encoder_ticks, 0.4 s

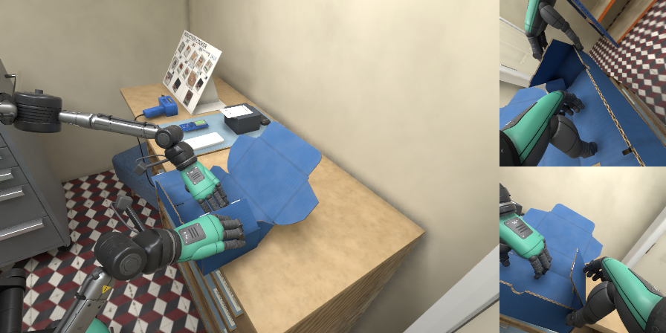R joints 14 16 -20 120 -2 -63 34, 543 -110 886, 39 18 -90, 92 -6 39, 85, tips 15 -3 124, 20 99 125, 4 95 125, -13 93 122, -28 95 107. L joints 67 30 -69 76 83 -51 -56, 592 42 818, 29 1 -96, -9 100 -2, 69, tips 15 -5 124, 20 -90 125, 4 -89 126, -12 -90 122, -28 -92 108. Torso joints 240. Base. Camera 394 -428 1366, 45 65 -61, 85 -52 7
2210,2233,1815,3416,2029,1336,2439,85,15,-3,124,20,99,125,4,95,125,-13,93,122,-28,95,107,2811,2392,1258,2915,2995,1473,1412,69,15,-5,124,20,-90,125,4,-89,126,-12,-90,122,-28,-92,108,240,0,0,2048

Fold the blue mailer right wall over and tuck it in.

2212,2233,1814,3412,2034,1337,2437,82,15,0,125,21,97,126,4,95,125,-13,93,122,-28,95,107,2799,2415,1286,2918,3007,1482,1517,57,15,-16,124,21,-84,125,4,-86,126,-12,-88,122,-28,-89,110,240,0,0,2048
